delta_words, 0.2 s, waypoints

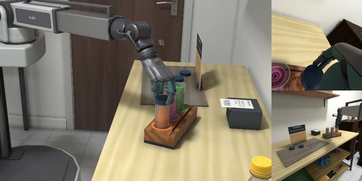R 102 513 1209, 4 100 2, 60 -1 -80, 51, tips 15 13 122, 24 79 123, 6 80 123, -8 29 64, -18 31 56. Base. Camera 668, 1 38 93, 100 -2 0

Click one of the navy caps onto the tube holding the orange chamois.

R left 1 up 3 away 1 open 1t500500500i500500500m500501500r500500500l501500500 B500500500
